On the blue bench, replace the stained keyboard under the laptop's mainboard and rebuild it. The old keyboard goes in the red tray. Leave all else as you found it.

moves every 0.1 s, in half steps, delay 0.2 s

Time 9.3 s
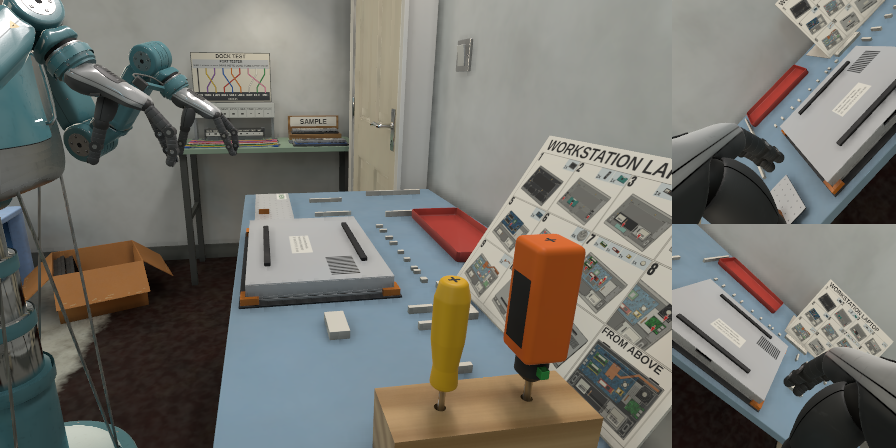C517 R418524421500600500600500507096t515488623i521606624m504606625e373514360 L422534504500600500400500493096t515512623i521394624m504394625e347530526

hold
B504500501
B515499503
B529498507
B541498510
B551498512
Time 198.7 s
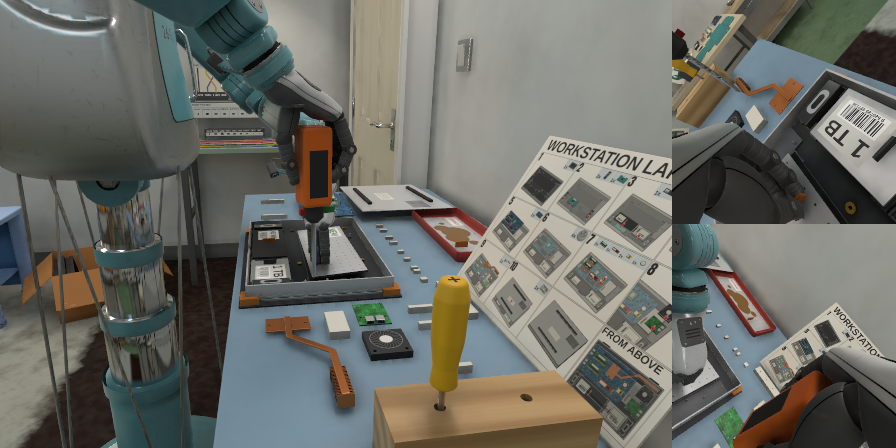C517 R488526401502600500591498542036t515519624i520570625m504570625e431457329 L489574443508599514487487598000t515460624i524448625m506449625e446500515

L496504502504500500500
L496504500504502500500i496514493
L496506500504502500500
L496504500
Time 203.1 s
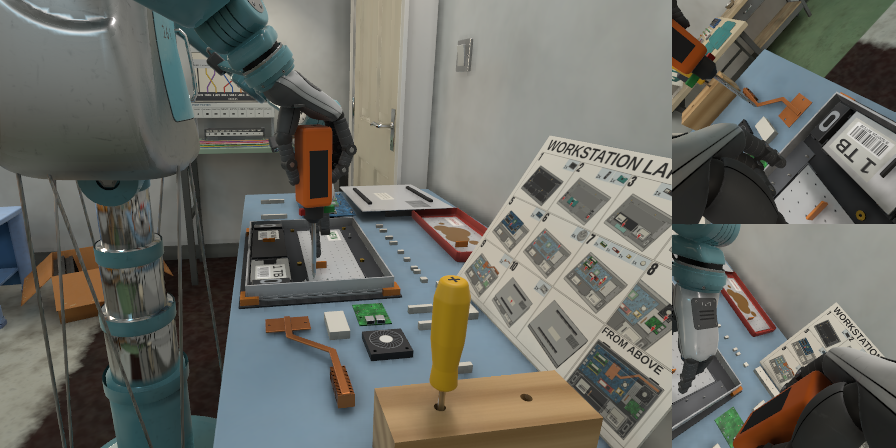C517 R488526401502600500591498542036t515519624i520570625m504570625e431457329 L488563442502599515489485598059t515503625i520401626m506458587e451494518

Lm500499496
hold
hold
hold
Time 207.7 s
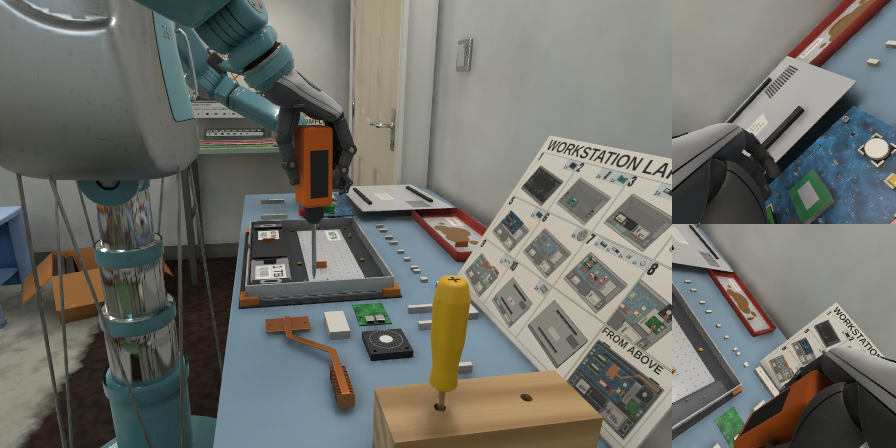C517 R488526401502600500591498542036t514519624i521570625m504570625e431457329 L492575563500600500401500485029t516483607i516423608m506457574e405494578

L500500500
L502508500
L504526502
L504534500
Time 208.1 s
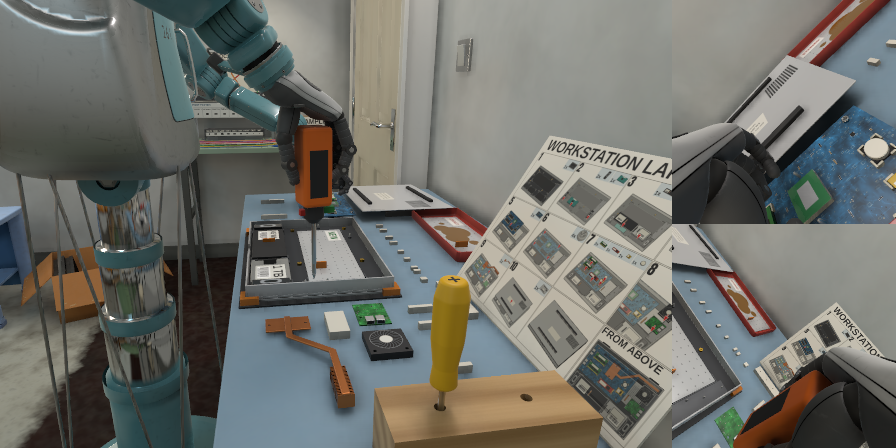C517 R488526401502600500591498542036t515519624i521570625m504570625e431457329 L492575563500600500401500484029t516483607i516423608m506457574e405494578

L500530500
L498520500
hold
hold
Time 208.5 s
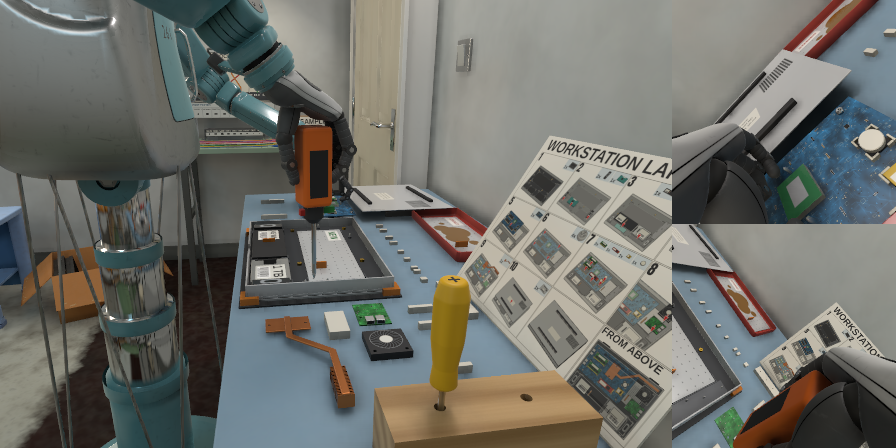C517 R488526401502600500591498542036t515519624i521570625m504570625e431457329 L493581563500600500401500484029t516483607i516423608m506457574e407497576

Lt500498500i500503500
Lt501495500i501505500
hold
Lt501495500i501505500
Li500505501
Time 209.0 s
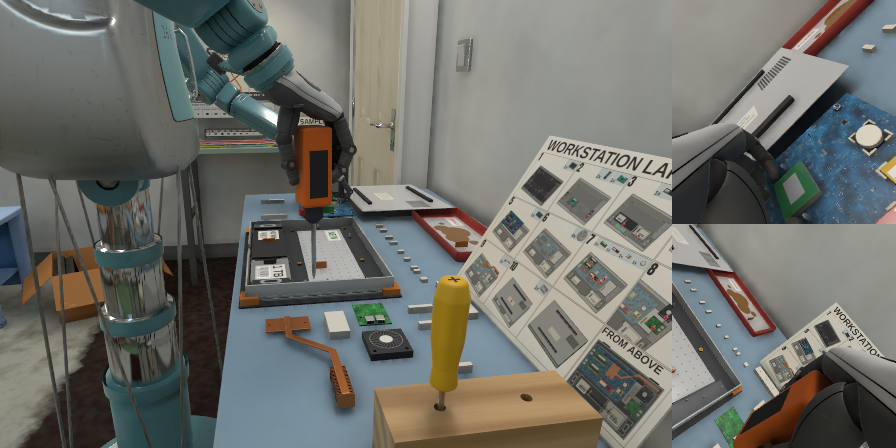C517 R488526401502600500591498542036t515519624i521570625m504570625e431457329 L492582563500600500401500484028t516483607i516424607m506457574e407497575

L500502500t500503500i500505500
Lt500500499i500502499
Lt500492498i501508497m500500497
Lt501484495i502513494
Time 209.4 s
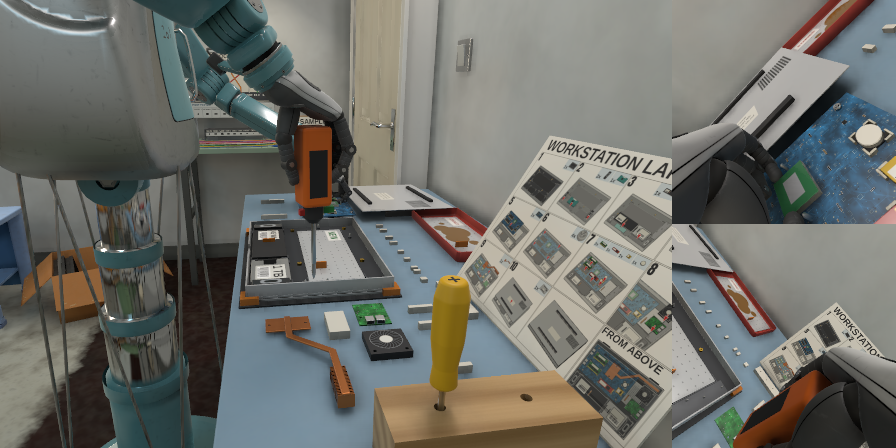C517 R488526401502600500591498542036t515519624i521570625m504570625e431457329 L493582563500600500401500484021t517479607i517430608m506457574e407497575

Lt501483495i502514494m500500497
Lt502483495i503517493m500500497
Lt502482494m500500497
L500502500m500500497
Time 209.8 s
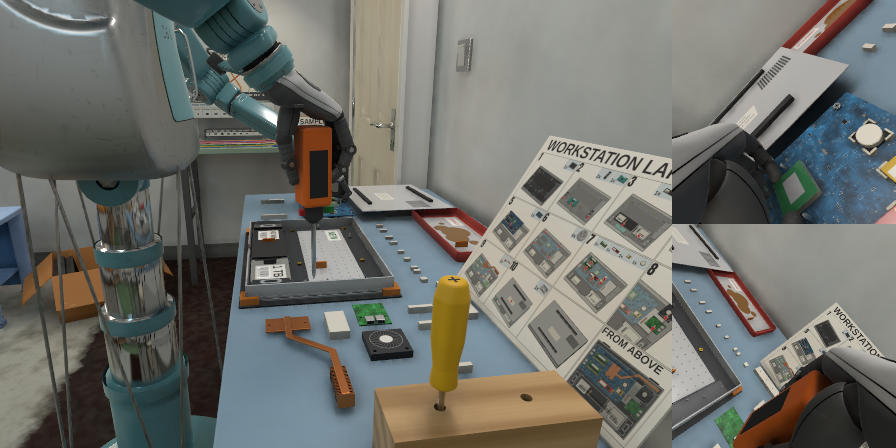C517 R488526401502600500591498542036t515519624i521570625m504570625e431457329 L492582563500600500401500484020t516478606i517431607m506456571e407497575

Lm500500497
hold
Lm500500497
hold
Lm500500497
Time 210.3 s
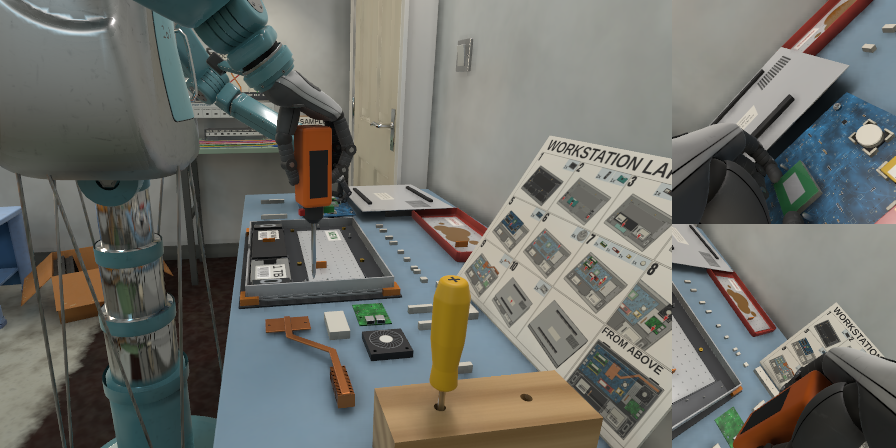C517 R488526401502600500591498542036t515519624i521570625m504570625e431457329 L492582563500600500401500484019t516478607i517431607m506456566e407497575

L500498500
L500492500
L500478500m500499499
L502462500
L500454500
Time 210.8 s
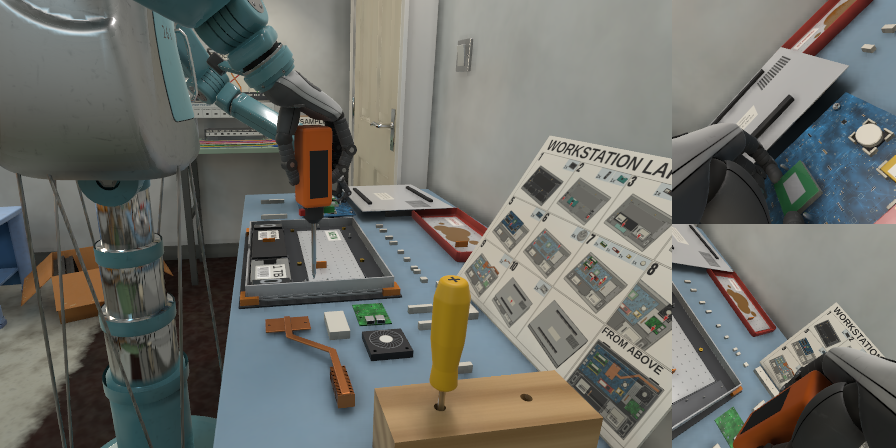C517 R488526401502600500591498542036t515519624i521570625m504570625e431457329 L492581563500600500401500484019t517478607i517431608m506456563e407497575

L502452500e496472524
L500460502
L500476502
L500490500
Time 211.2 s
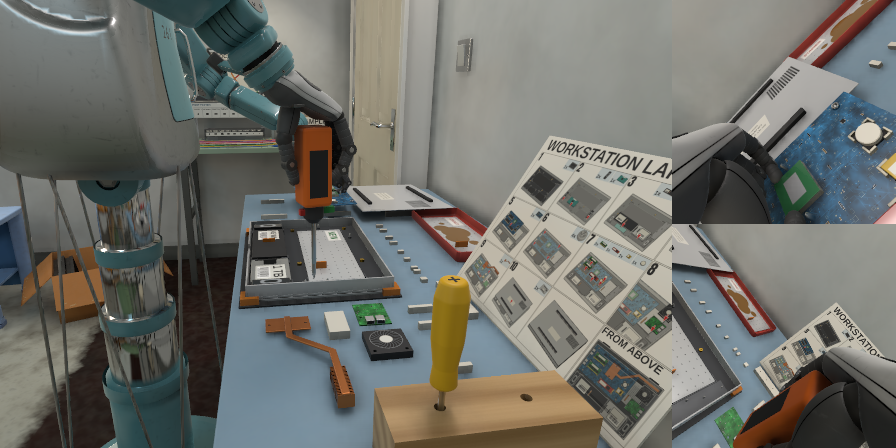C517 R488526401502600500591498542036t515519624i521570625m504570625e431457329 L492574563500600500401500484020t517478608i517431608m506455563e405493579

hold
hold
hold
L499498486
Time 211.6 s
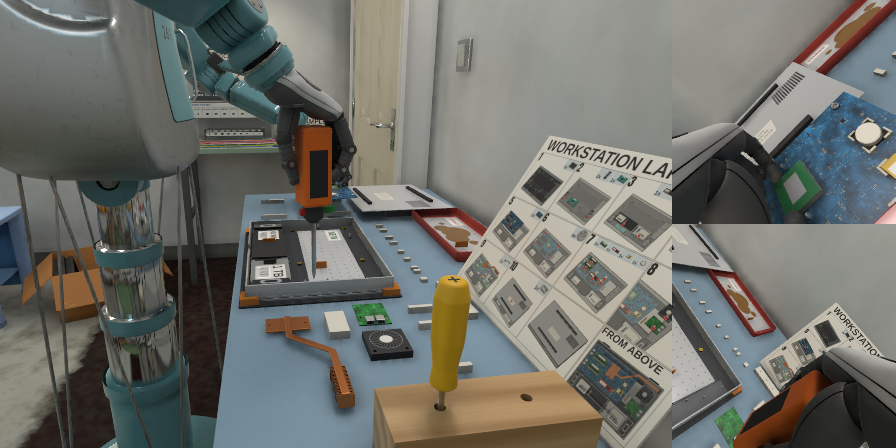C517 R488526401502600500591498542036t515519624i521570625m504570625e431457329 L492570563500600500401500484020t518478608i517431608m506455563e405491581

L500498470
L501500454
L502498442t500481492
L503498430500502502500
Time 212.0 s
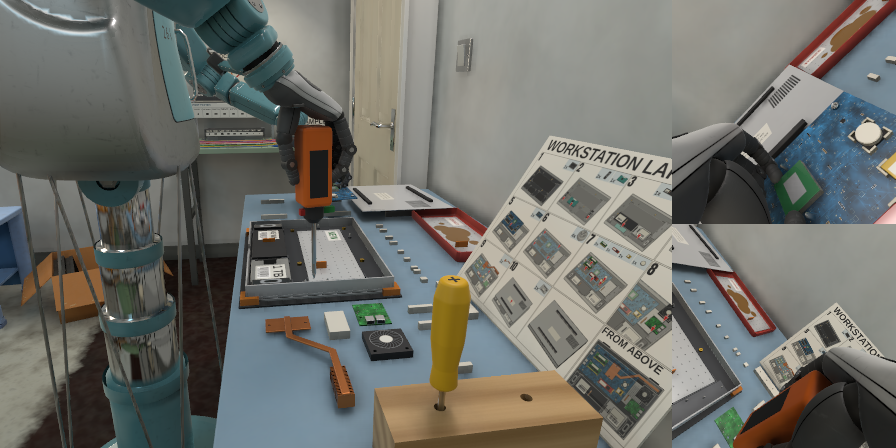C517 R488526401502600500591498542036t515519624i521570625m504570625e431457329 L492570560500600500401500484020t518478608i517431608m506455563e405492580

L503498422
L503498418
L502498416
L502498416
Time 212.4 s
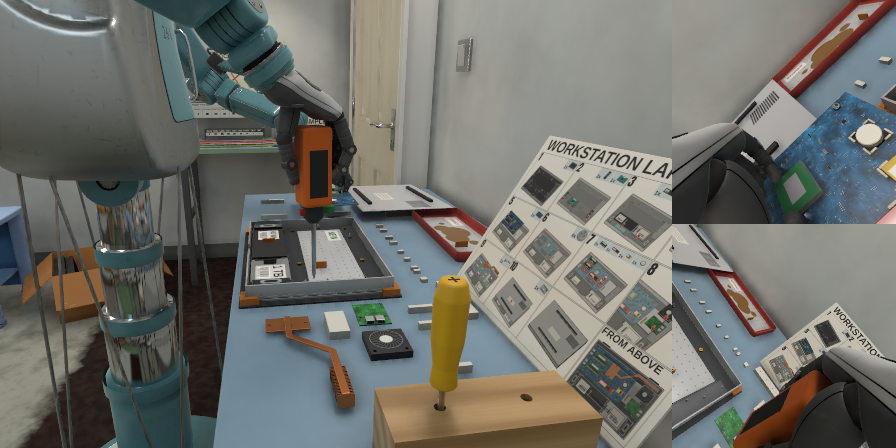C517 R488526401502600500591498542036t515519624i521570625m504570625e431457329 L493570547500600500401500485020t517478607i517431608m506455563e407497575

L502500416500502502500e523524461
L504500416e527522460
L504498416e525524456
L502498416
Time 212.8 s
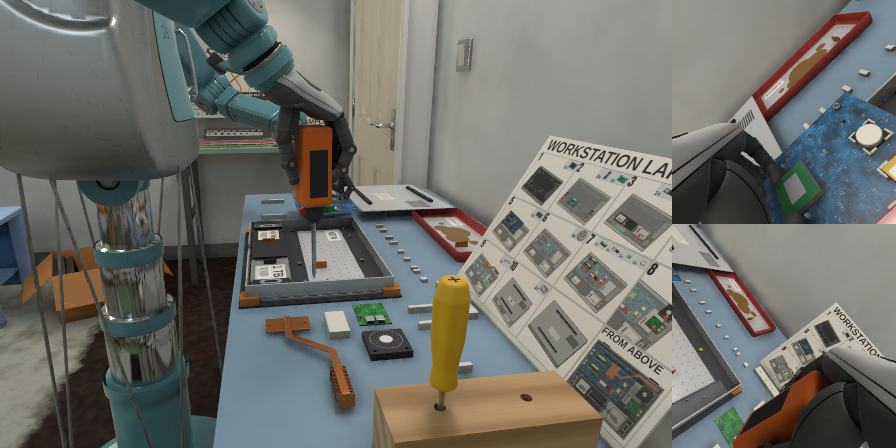C517 R488526401502600500591498542036t515519624i521570625m504570625e431457329 L493570527499600500401499486020t517478607i517431608m506455563e411504567

L502498416500502502500
L502498416
L502498416
L504498416
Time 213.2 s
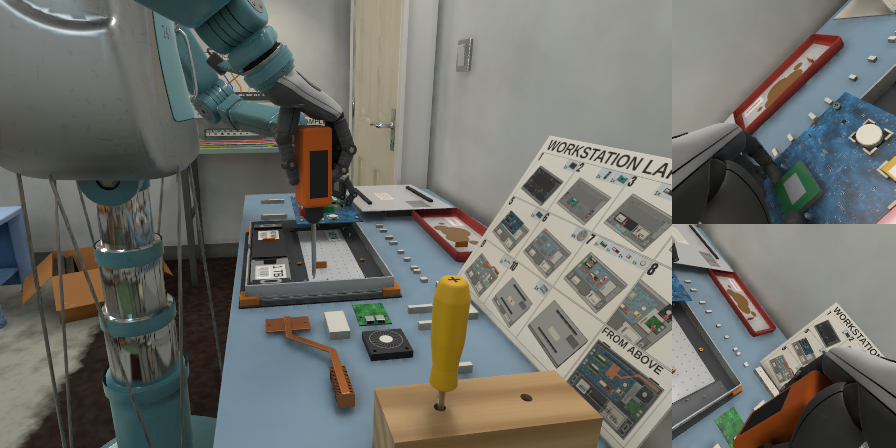C517 R488526401502600500591498542036t515519624i521570625m504570625e431457329 L494570509498600500401498486020t517478607i517431608m506455563e416509557

L504498416500502500500e526512444
L501498418e526510444
Rt504530491m500490496 L503500420e522508441
L501506430
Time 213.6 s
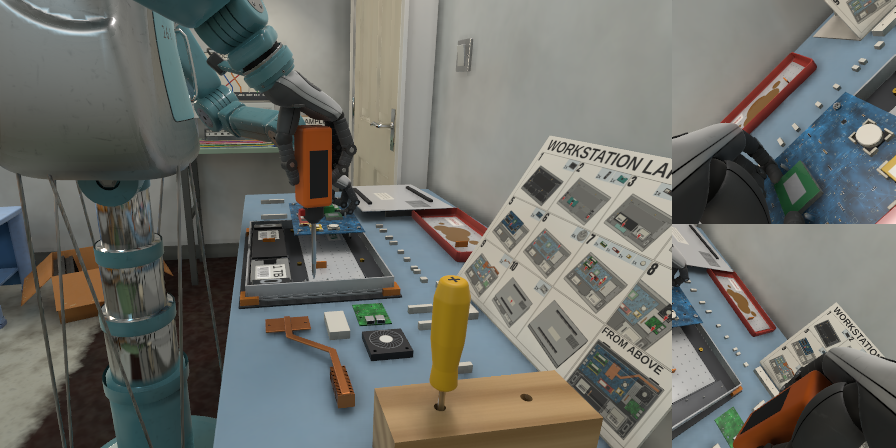C517 R488526401502600500591498542036t515519624i521570625m504570625e431457329 L494570492498600500401498487020t517478607i517431608m506455563e421513544

L502514444498502502500
L500522466
L499522484
L498516496500500500500
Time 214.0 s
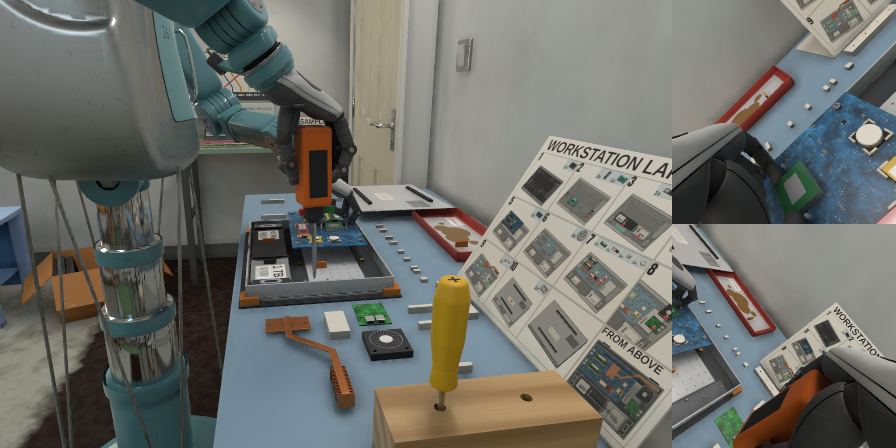C517 R488526401502600500591498542036t516519624i521570625m504570625e431457329 L495572478497600500401497488020t517478607i517431608m506455563e424514533

L500510500
L500504500
hold
hold
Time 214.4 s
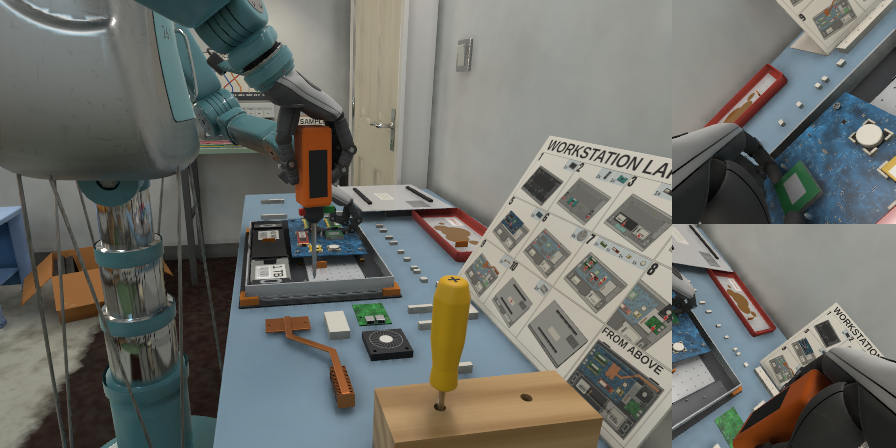C517 R488526401502600500591498542036t516519624i521570625m504570625e431457329 L495575477497600500401497488020t517478607i517431608m506455563e424515530

hold
L502506500500498500500
Rt502530492i500481494 L502512500500496500500
L502508500500496500500
hold
